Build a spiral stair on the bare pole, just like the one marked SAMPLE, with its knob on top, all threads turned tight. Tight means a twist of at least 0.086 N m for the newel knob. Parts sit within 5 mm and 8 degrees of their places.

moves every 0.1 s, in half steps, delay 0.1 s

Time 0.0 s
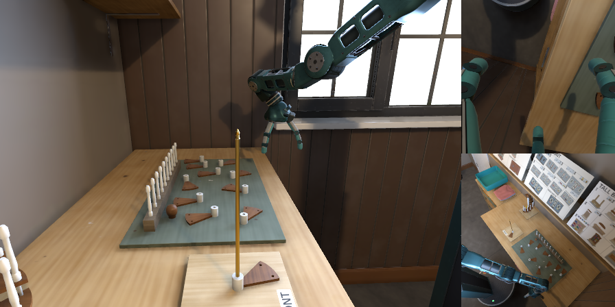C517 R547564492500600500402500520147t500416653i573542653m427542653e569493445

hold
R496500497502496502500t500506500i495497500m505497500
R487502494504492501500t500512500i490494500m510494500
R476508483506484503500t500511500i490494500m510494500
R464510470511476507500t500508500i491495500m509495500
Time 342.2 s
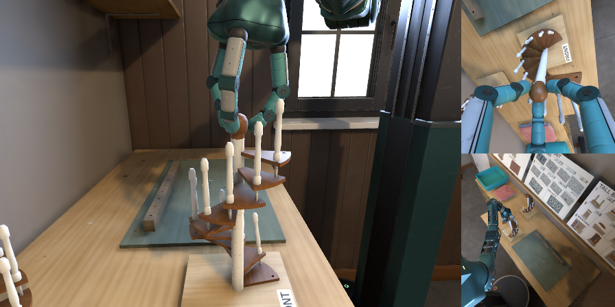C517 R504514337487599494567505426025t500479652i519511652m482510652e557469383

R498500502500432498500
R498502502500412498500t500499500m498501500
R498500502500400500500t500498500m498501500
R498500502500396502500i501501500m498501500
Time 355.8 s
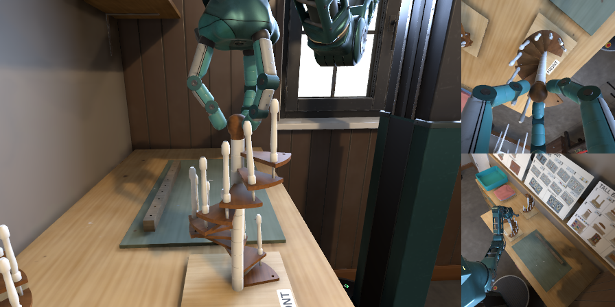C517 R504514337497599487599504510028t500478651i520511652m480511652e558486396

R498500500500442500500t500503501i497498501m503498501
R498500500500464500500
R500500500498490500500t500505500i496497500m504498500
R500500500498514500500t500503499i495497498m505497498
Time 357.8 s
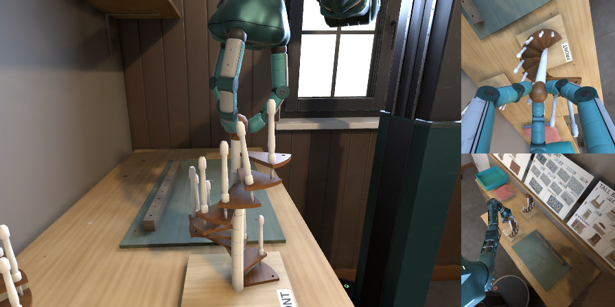C517 R504514337486599495562504421021t500481652i517510652m483510652e556468382

Rt500507497i490494495m510493495
Rt500502499i497498498m503498498
R500498502500496500500t500499500i501500500m499500500
R500498502500488500500t500499500i501501500m499501500
R500500500500476500500t500498500i501501500m499501500
R500500500500454500500t500498500i502501500m498501500
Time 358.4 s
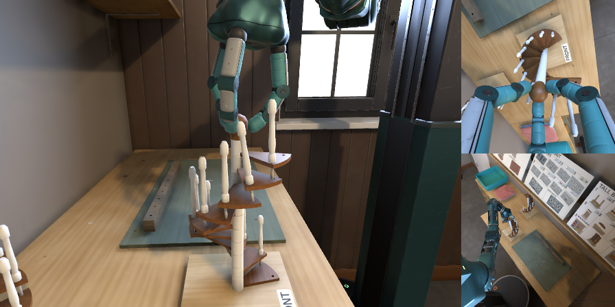C517 R504514337487599494565504424025t500480651i518511652m482511653e557469383

R500500502500432500500t500497500i502501500m498501500
R499500504500412500500m498501500
R498500502500400500500i502501500m498501500
R498500502500396500500t500499501
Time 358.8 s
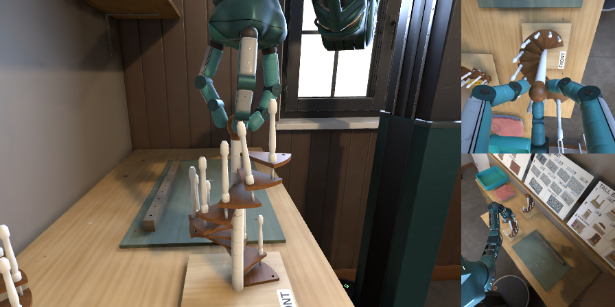C517 R504514337491599489593504462030t500477652i520512652m480512653e559479389

R498500502500396502500t500499501
R496500501500406502500t500499501
R498502500500420500500t500502500i498499500m503498500
R498502500500442498500t500505500i496498500m505497500
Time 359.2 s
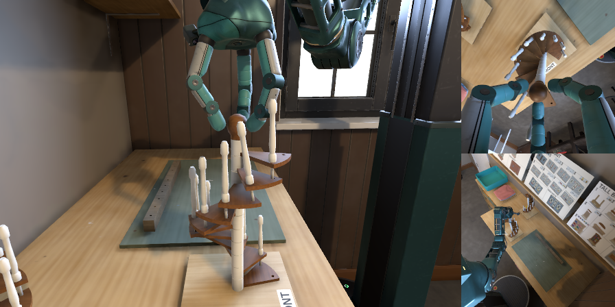C517 R504514337500599487594505535033t500475653i521512652m479512653e557487398

R498500500500466500500t500505500
R500498500500490500500t500505500i496498500m504498500
R502500502498512500500t500501500i499499500m503498499
R502500502498536500500t500504498i494497497m507496496
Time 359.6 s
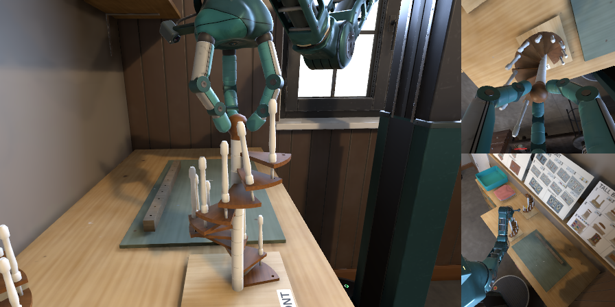C517 R504514337504599488580504560024t500480653i518511653m482511653e554487400

R502500502500554500500t500507496i490494495m511494494
R500500500500568500500t500509496
R502500500500580500500
R502500500500588500500i492495496
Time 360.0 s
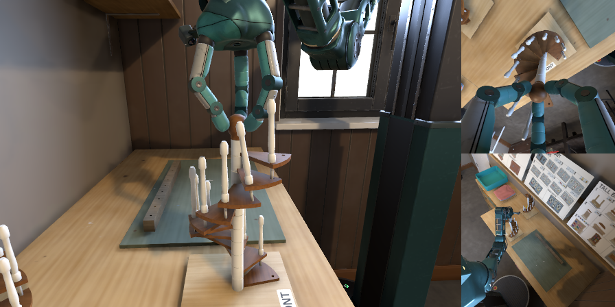C517 R504514337499599486596505528022t500481652i517510652m483510652e557487397

R502500500500592500500t500509496i490494495m511493494
R502500500500590500500t500508496i492495496m510494495
R502498500500586500500
R500498500500574500500
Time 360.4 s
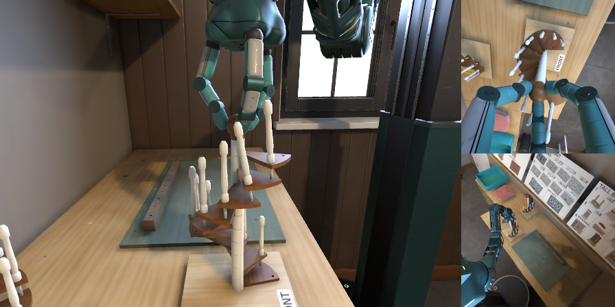C517 R505514337491599489593504463021t500481652i516509651m483510652e559480390

R500498500500562500500m509494496
R500498500500544500500i492494496m510493495
R500498500500528500500t500509496i490493495m512492494
R500498500500514500500t500510495i489493494m513491493
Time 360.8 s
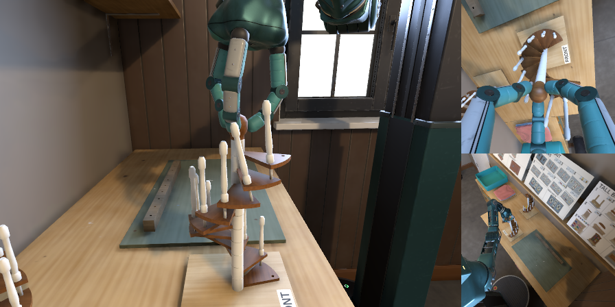C517 R505514337487599494567504426021t500481652i517510651m483510652e557470383

Rt500511495i488492493m514491492
Ri488492494m514491493
Ri488492494m514491493
Rt500508497i491494496m510493495
Rt500503499i497498499m504498499
R500498500500498500500t500499500i501500500m499500500
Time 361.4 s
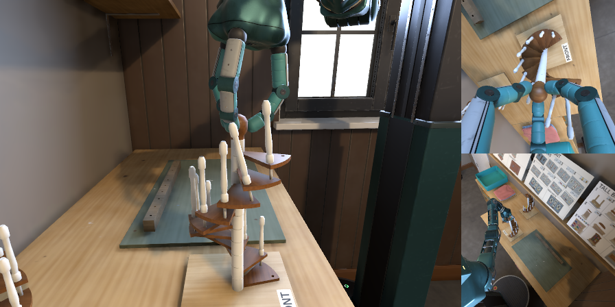C517 R505514337487599495562504422021t500481652i517510651m483510652e556468382

R500500502500488500500t500499500m499501500
R500500502500476500500t500498499i501501499m498501499
R500500502500454500500t500498499i502501499
R498500500500432500500t500497500m498501500
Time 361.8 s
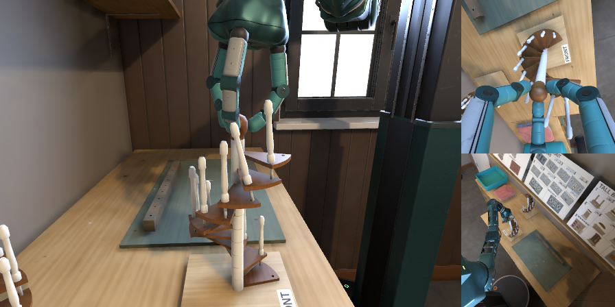C517 R505514337487599494569504428025t500479652i518510652m482511652e557471384

R498502502500414500500i502501500m498501500
R498500502500402500500i502501501m498501500
R498500502500396500500t500499500m498501500
R496500502500396500500t500499500
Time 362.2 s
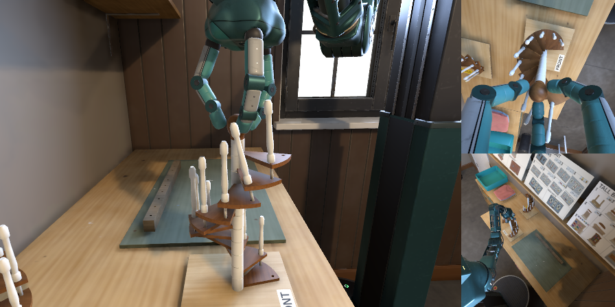C517 R505514337493599488598504480030t500476652i520512651m480512652e559482392

R496500502500406500500
R498500500500420500500t500502501i499499501m502499501
R500500500500442500500t500504500i497498500m504498500
R500500500500464500500t500504500i496498500
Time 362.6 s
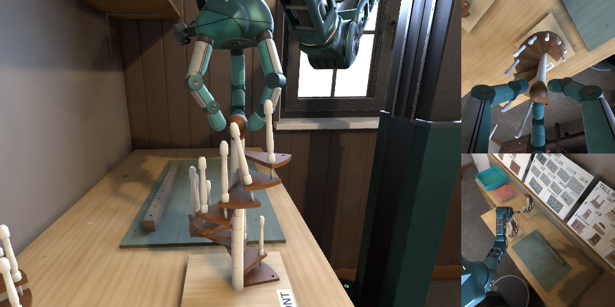C517 R504514337502599487588504547032t500476652i521512652m479512652e556487399

R500500500498490500500t500505500i496498500m505497500
R500500500498514500500t500499500i499500500m501499500
R502502502500536500500t500503498i494497497m506496497
R502502502500552500500t500508496i489494494m512493493
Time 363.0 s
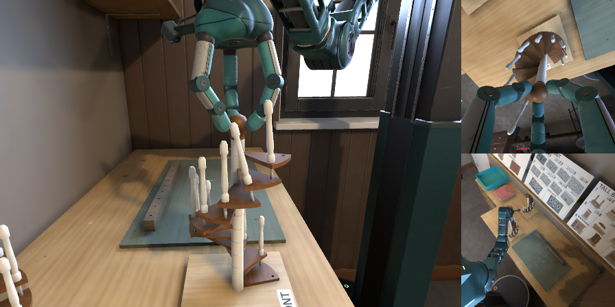C517 R504514337503599487582505557025t500480653i518511653m482511653e555487400

R502500500500568500500t500512495i486492493m515492492
R502500500500580500500i488493494
R502498500500588500500
R502498500500592500500
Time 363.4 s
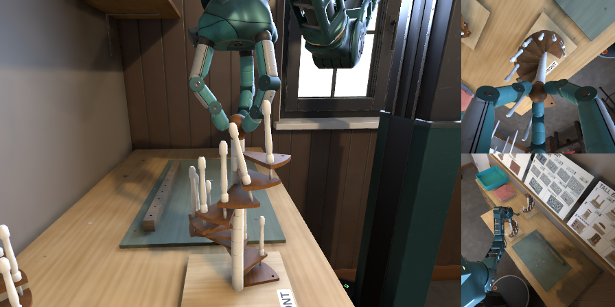C517 R504514337497599486599504513021t500481652i516509651m484509652e558486396

R502500498500590500500m513492493
R500500498500586500500m513492493
R500498500500576500500
R500498500500564500500
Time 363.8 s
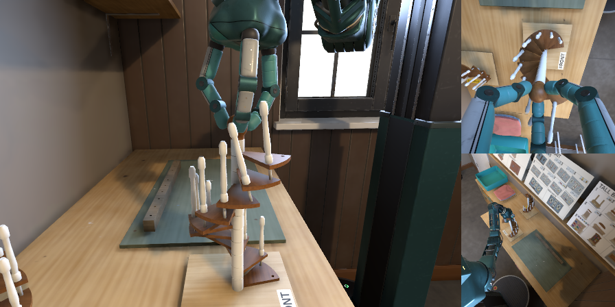C517 R505514337490599490586504450021t500481652i516509651m483510652e558477388

R498498500500546500500
R498500500500528500500
R500498500498514500500
hold
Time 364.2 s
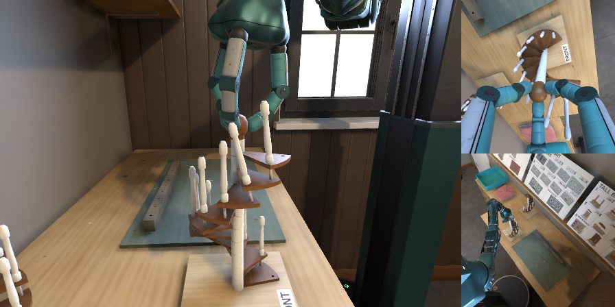C517 R505514337487599495564505423021t500481652i516509651m483510652e557469383

hold
Rt500508496i492495496m510494495
R498500500500496500500t500503499i497498499m503498499
R498500500500488500500t500499500i501500500m499500500
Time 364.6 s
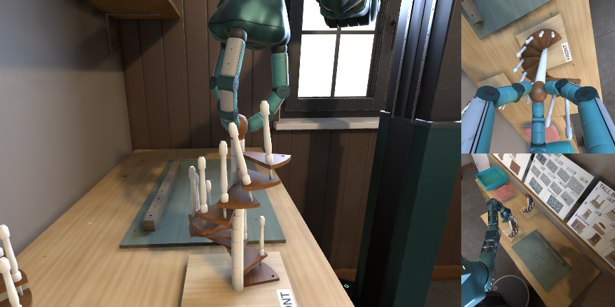C517 R505514337487599494562504422021t500481652i516509651m483510652e556468382

R500500502500476500500t500499500m499501500
R498500502500454500500t500498500i501501500m498501500
R498500500500432500500t500498500i502501500m498501500
R498502500500414500500t500498500
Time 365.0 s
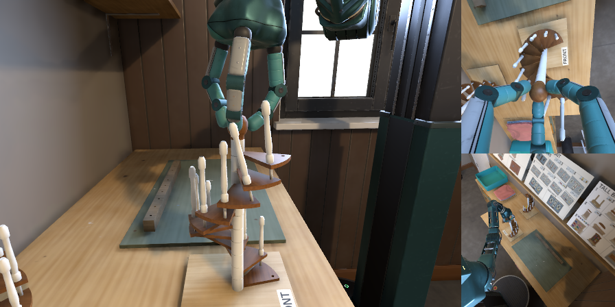C517 R504514337489599491581504441026t500479652i519511652m481511652e558473385

R498502502500402500500
R499500504500396502500
R498500502500396502500t500499500i501500500m499501500
R498500500500406500500t500498500i501501500
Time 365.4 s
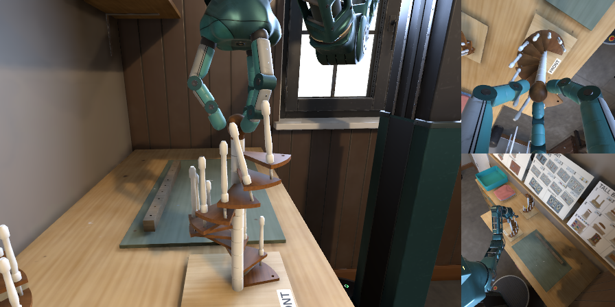C517 R504514337496599487600504500029t500477652i519511652m480512652e558484394

R498500500500420500500t500502500i499500501m502499500
R498500500500442500500t500504500i497498501m504498500
R498500500500464500500
R500500500500490500500t500504500i496498500m504498500
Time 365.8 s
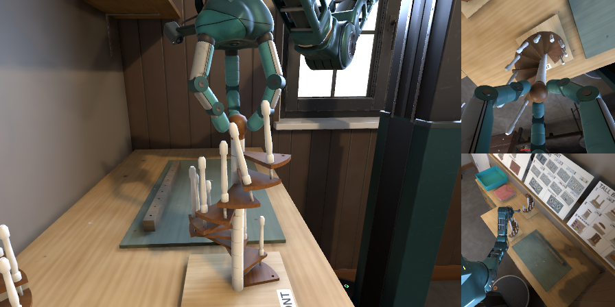C517 R504514337504599487581504558026t500479652i519511653m481511652e555487400

R502500502500514500500t500502499i496498498m503498498
R502500502500536498500t500505497i491495495m509495495
R502502500500554498500t500510495i486492492m514492492
R502500500500568500500t500511495
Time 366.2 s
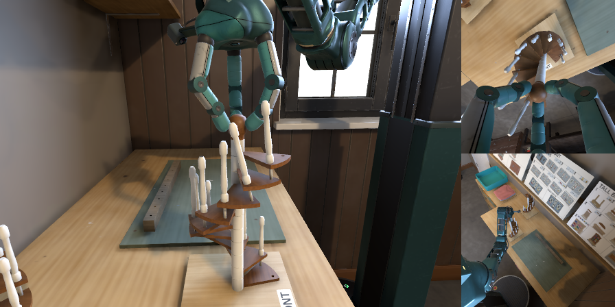C517 R504514337502599487589504546022t500480652i517510652m483510652e555487399

R502498500498580502500
R502498500500590502500i488493494
R502498498500592500500i489493494
R502500498500590500500
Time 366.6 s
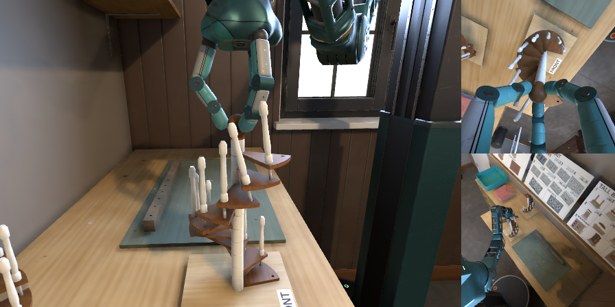C517 R505514337494599487599504487021t500481652i516509651m483510652e559484394

R500500498500586500500
R500500498500576500500
R500498498500562500500
R500498500500546500500
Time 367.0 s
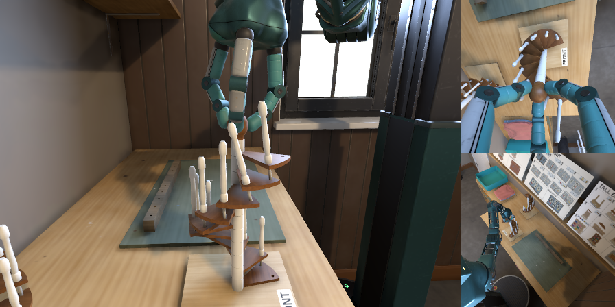C517 R505514337488599492575504434021t500481652i516509651m483510651e558475386

R498498500500528500500
R498498500500514500500m512492493
Ri489493494m512492493
Ri489492494m512491493
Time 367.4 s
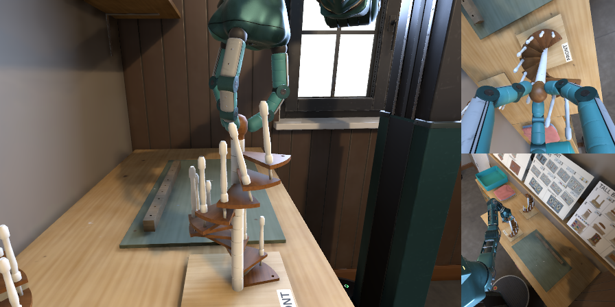C517 R505514337486599495562504422021t500481652i516509651m483510651e557468382

Ri489492495m512491494
Ri489492495m512491494
Ri489492494m512491494
Rt500505498i494496497m506496497
Rt500500499i499500500m500500499
Rt500499500i501500500m499500500
Rt500498500i501501500m499501500
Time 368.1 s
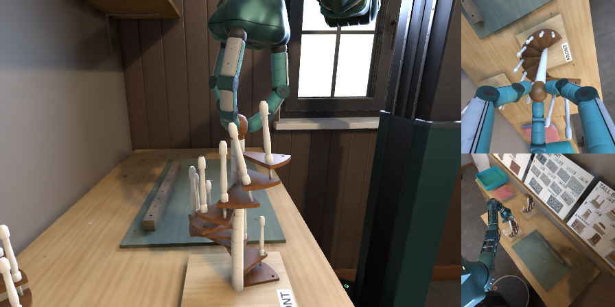C517 R505514337486599495562504422022t500481652i517510652m483510652e556468382

Rt500498500i501501499m499501500
Rt500498500i501501499m498501500
Rt500498500
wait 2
Ri501500500
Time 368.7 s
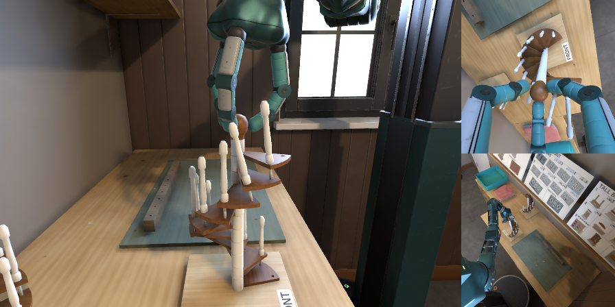C517 R504514337486599495562504422029t500477652i519511651m480511652e556468382

Rt500499500i502501501m499501500
hold
Rt500498501
Rm499501501
hold
R500502502
hold
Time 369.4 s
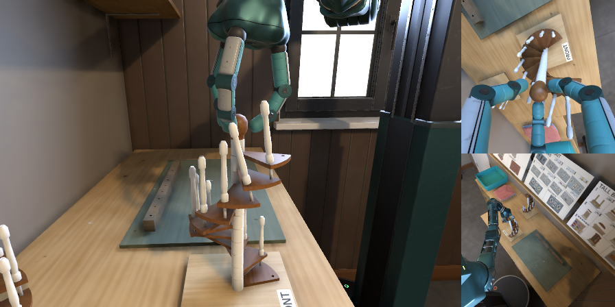C517 R504514337486599495562504422033t500475653i521512652m478513653e556468382

hold
R500500500
hold
R500498500
R500490500500496500500
R500482500500490500500
R502472502500484500500
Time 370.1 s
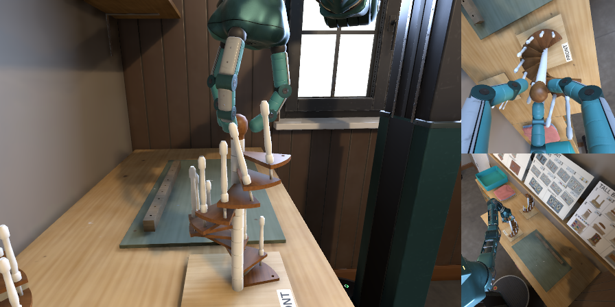C517 R504513337486599494563504422033t500475653i521512652m478513653e556468382

R502464502500480500500
R500470500500478502500
R502480498502478504500
R503486496503470508500
